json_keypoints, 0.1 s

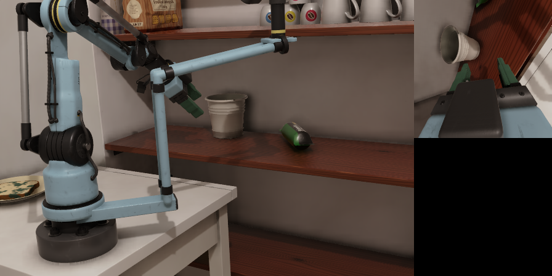R 380 -333 131, 33 -63 -70, -85 12 -51, 64. Camera -1015 -71 380, 95 -20 -24, -21 -97 -6
{"arm": {"points": [340.6, -257.0, 215.8, 415.7, -337.9, 152.7, 343.9, -327.7, 110.2]}}

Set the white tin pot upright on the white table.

{"arm": {"points": [364.4, -279.9, 214.2, 441.4, -364.7, 159.1, 367.2, -365.0, 119.8]}}
